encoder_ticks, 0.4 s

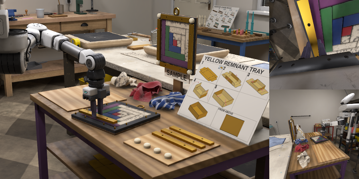R joints -78 97 100 136 93 77 1, 567 65 54, 1 -1 -100, 85 52 0, 23. Torso joints 637. Base. Camera 297 -1573 642, 25 93 -28, 97 -25 0
1157,3153,3190,3596,3103,2926,2061,23,637,0,0,2048

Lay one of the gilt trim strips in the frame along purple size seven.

1143,3156,3198,3619,3114,2925,2051,0,637,0,0,2048
